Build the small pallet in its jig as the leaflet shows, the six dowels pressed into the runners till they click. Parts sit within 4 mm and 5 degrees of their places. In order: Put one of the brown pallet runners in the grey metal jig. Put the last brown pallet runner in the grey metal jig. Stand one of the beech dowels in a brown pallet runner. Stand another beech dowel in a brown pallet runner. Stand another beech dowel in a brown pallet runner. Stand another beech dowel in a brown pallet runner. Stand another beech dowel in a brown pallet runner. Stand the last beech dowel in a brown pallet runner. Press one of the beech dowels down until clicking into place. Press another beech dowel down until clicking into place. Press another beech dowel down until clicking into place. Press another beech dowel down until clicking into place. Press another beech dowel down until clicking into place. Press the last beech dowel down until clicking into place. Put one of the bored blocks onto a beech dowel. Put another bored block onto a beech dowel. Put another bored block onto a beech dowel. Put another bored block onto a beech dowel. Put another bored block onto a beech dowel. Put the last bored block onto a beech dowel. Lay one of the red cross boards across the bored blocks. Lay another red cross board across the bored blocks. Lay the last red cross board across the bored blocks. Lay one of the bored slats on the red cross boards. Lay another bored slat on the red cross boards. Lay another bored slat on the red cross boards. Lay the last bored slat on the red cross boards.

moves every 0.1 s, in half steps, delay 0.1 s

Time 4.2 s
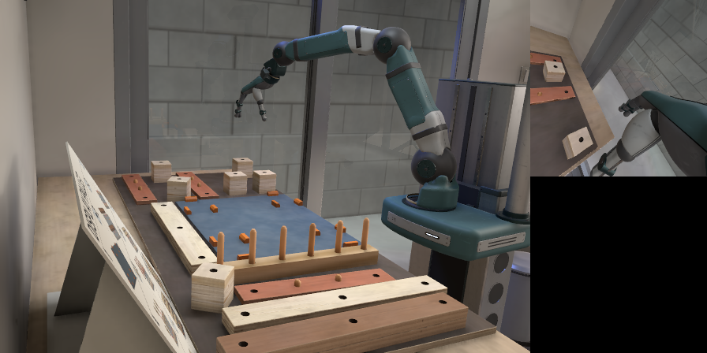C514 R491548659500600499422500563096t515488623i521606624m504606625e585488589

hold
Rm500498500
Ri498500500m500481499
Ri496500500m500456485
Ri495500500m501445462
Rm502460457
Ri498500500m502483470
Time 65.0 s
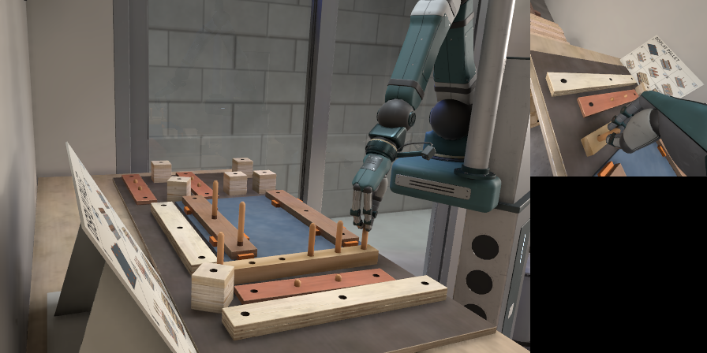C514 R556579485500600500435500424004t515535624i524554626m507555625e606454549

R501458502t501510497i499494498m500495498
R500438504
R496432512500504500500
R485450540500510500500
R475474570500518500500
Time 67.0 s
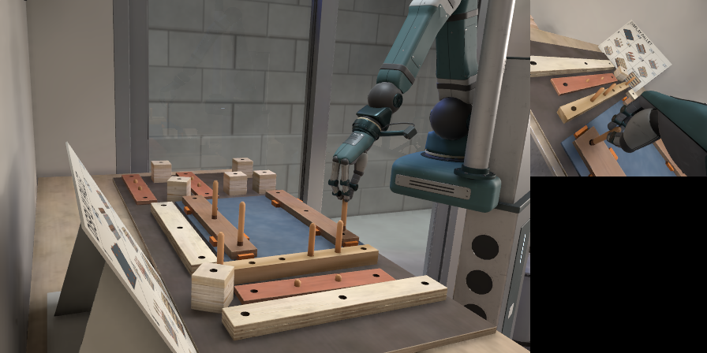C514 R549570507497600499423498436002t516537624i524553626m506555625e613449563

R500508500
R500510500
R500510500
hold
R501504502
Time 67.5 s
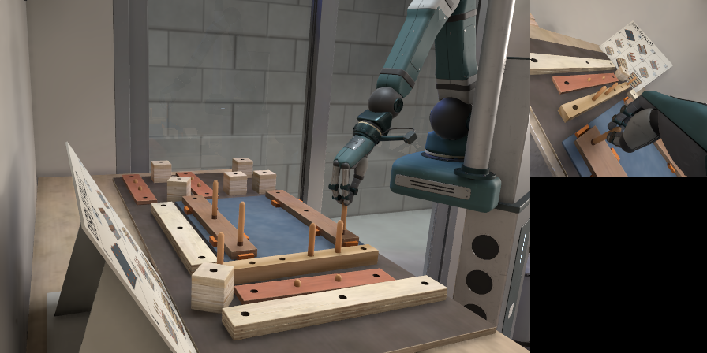C514 R549572507496600499424496436002t516537624i524553626m506555625e611450562

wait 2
R500504500t500507498i499496499m500496498
Rt500502499i500499499m500499499
R500500500t500499500i500501500m500501500
R501494502t500497500i500503500m500503500
R500474500t500495500i500505500m500505500
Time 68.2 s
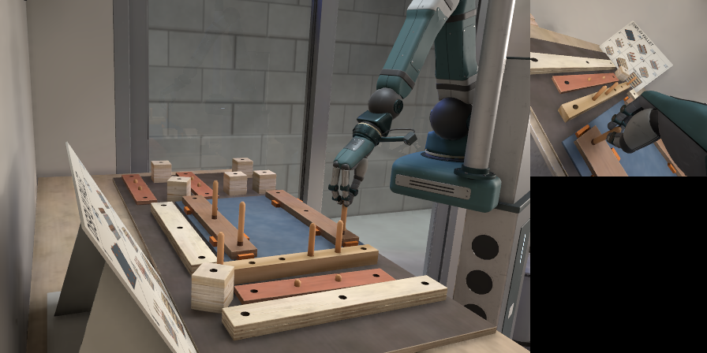C514 R549573507496600499424496436004t516536624i525554625m507556625e611450561

R500452496500498500500t500488500i500514500m500513500
R496440479500496500500t500490500i499512500m500510500
R489446455499494498500t500496500i499507500m500506500
R480474425501490497500
R475506402501488494500
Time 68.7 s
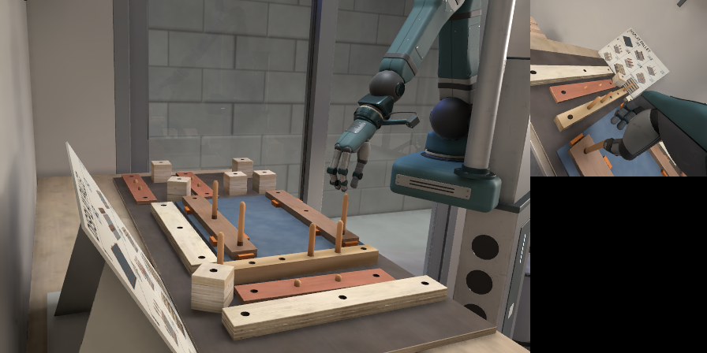C514 R548562503496600499425496434028t515525624i524567626m507568625e617448566

R477532397501490494500
R480542407500492496500
R489552436499494498500
R496558467
R500556488
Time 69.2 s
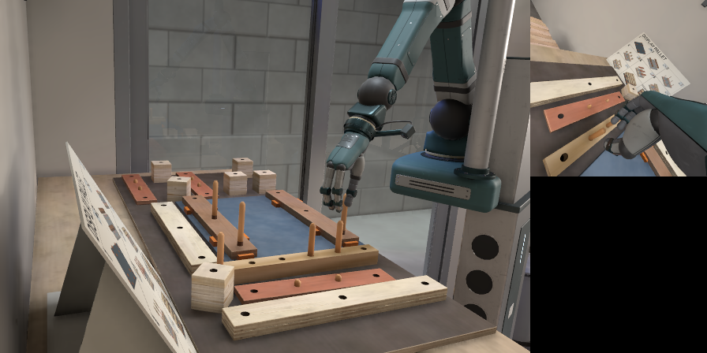C514 R542569481500600501431501428026t516526624i524567626m507568625e603455550

R501546497
R502528499
hold
R501500502
hold
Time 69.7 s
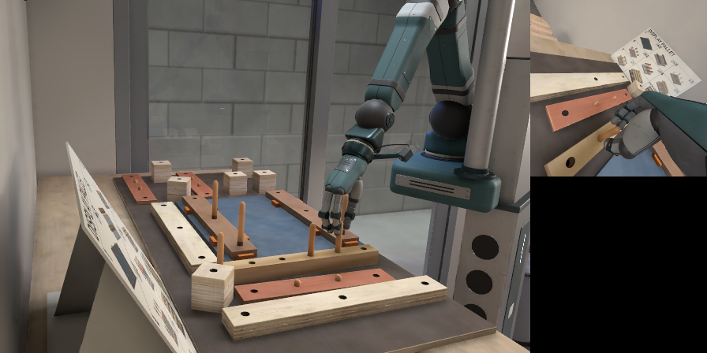C514 R542579479500600500431500428026t516526624i524567626m507568625e598459544

Rt500504500i500494500m500495500
R500500500
Ri500494500m500495500
Rt499503501i500494500m500495500
Rt499503501i500494500m500495500
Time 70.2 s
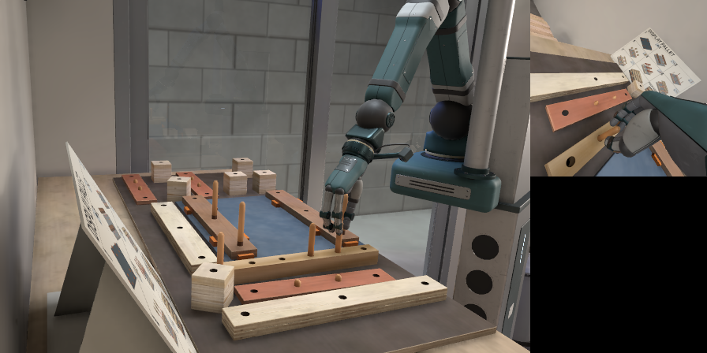C514 R542579479500600500431500428018t516530624i524562626m507563625e598458544

Rt500504500i500494500m500495500
Rt500506500i500494500m500494500
Rt500506500i500494500m500494500
Rt500501500m500497500
Rt500505498i499497498m500498498
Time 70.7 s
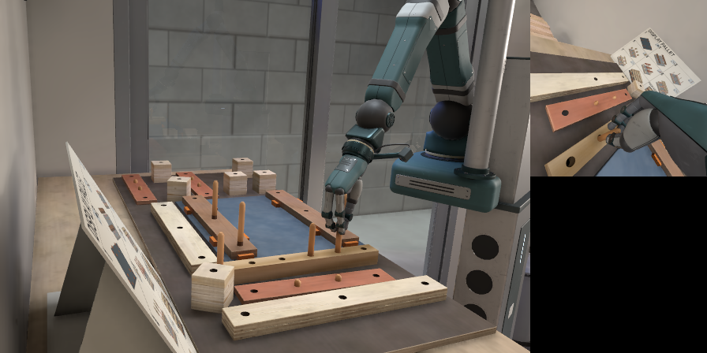C514 R542578479500600500431500428005t515534625i524553626m507556626e598458544

Rt501509497i498497498m499497498
Rt501513496i498497498m499496497
R500496500t501508497i499497499m499496498
R500478500t501507498
R501456502m500496498
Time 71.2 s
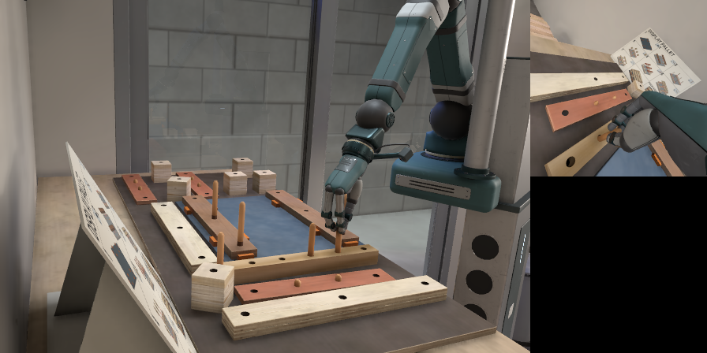C514 R542578479500600500431500428003t515536624i524553626m506556625e599458544

R500438507t500506498
R496430521500504500500
R491442550500510500500
R488460580502514499500
R484476597502518499500t500508497
